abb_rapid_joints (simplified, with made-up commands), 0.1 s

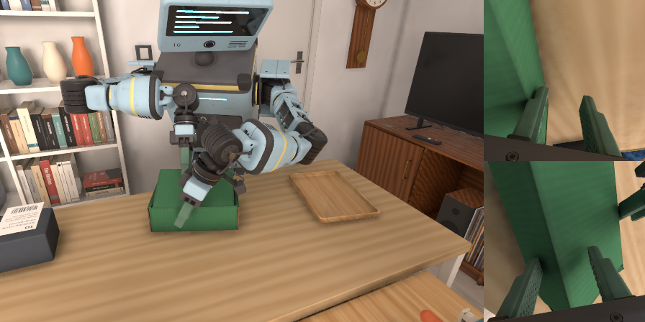R joints 129 13 -89 113 64 -89 -1, 491 30 109, 51 11 -86, 84 18 52, 51. L joints 107 22 -61 75 82 -83 134, 639 66 66, 10 -44 -89, 99 -3 12, 35. Torso joints 301. Base. Camera 1199 280 494, -89 -12 -43, -14 99 2
T_ROB_R: MoveAbsJ [128.9,13.3,-89.2,113.5,64.2,-89.0,-1.4], v10, fine, tool0;
T_ROB_R: g_MoveTo 50.9;
T_ROB_L: MoveAbsJ [106.8,21.9,-61.3,74.6,82.0,-83.1,133.6], v10, fine, tool0;
T_ROB_L: g_MoveTo 35.0;
Set_torso [301.5];
Set_base [0.0,0.0,0.0];

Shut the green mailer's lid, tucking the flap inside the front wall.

T_ROB_R: MoveAbsJ [130.0,13.1,-87.9,114.3,65.1,-90.5,-0.4], v80, fine, tool0;
T_ROB_R: g_MoveTo 50.3;
T_ROB_L: MoveAbsJ [106.7,21.9,-61.4,74.7,82.1,-83.1,133.5], v20, fine, tool0;
T_ROB_L: g_MoveTo 36.1;
Set_base [-0.1,0.0,0.0];
